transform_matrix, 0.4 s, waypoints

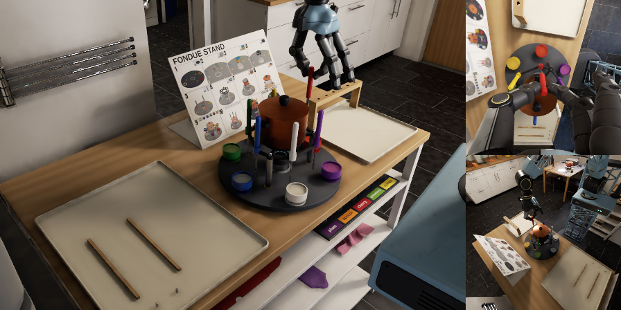R 594 -263 294, -5 0 -100, -100 3 5, 7, tips 0 -16 175, 30 100 175, 0 14 177, -30 95 176. Camera 71 637 727, 55 -61 -57, -74 -67 0
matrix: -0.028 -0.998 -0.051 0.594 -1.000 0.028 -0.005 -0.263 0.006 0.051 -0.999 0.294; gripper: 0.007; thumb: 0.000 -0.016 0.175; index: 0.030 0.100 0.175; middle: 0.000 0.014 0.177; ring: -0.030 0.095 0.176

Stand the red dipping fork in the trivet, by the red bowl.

matrix: -0.029 -0.998 -0.050 0.594 -1.000 0.029 -0.005 -0.264 0.006 0.050 -0.999 0.231; gripper: 0.000; thumb: 0.000 0.004 0.166; middle: 0.000 -0.016 0.161
